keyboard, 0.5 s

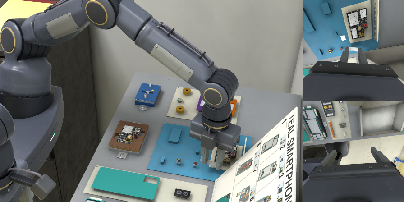R -233 650 499, 0 100 0, -28 0 -96, 110. L 148 842 862, 0 100 0, 85 0 -52, 28. Base. Camera 879, 0 60 80, 100 0 0

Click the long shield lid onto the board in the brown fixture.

L> a63 r9 w30 e19 x10
